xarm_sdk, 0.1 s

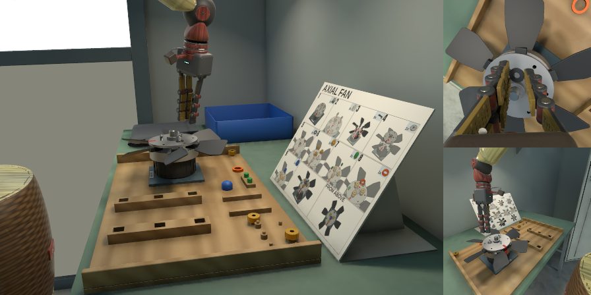R 578 138 181, -12 19 -98, 53 -82 -22, 20. Base. Camera 416 -909 387, 23 93 -28, 97 -24 -3
arm.set_servo_cartesian([578.4, 138.3, 181.2, -167.3, -0.1, 32.8])
arm.set_gripper_position(127)
base.move(0.0, 0.0, 0.0)

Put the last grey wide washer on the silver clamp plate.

arm.set_servo_cartesian([528.6, 129.6, 183.3, -166.9, 0.3, 23.6])
arm.set_gripper_position(121)
